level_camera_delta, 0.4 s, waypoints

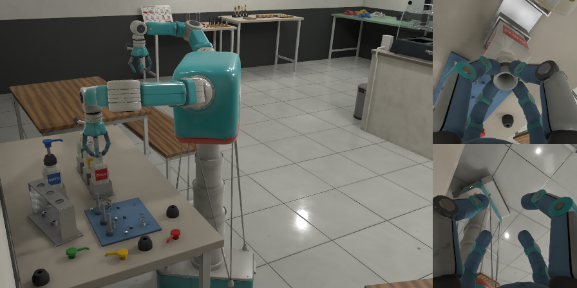R -377 528 2192, 1 100 0, 96 -1 28, 49, tips 0 -31 123, 31 0 123, 0 31 123, -31 0 123. L -423 656 1440, 0 100 -1, -28 1 96, 20, tips 0 15 123, 16 0 124, 0 -18 123, -21 0 124. Base. Camera 825, 1 39 92, 100 -2 0

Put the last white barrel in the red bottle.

R500500500500500500499t500500500i500500500m500499500r501500500 L499492499500499500517t500510500i509500500m500493501r496500499 B500500500
